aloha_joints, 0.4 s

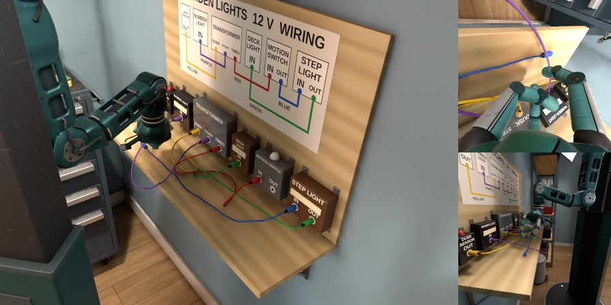R joints 27 -4 109 0 -105 -49, 410 -89 57, 60 24 -76, 71 28 65, 35, tips 0 30 107, 20 12 153, -20 12 152. Torso joints 832. Base. Camera -538 -442 690, 82 11 -56, 15 -99 3
[0.475, -0.070, 1.911, 0.008, -1.841, -0.849, 0.24, 0.000, 0.030, 0.107, 0.020, 0.012, 0.153, -0.020, 0.012, 0.152, 0.832, 0.000, 0.000, 0.000]

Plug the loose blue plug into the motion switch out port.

[0.468, -0.086, 1.765, -0.002, -1.680, -0.877, 0.23, 0.000, 0.030, 0.107, 0.020, 0.012, 0.153, -0.020, 0.012, 0.152, 0.832, 0.000, 0.000, 0.000]
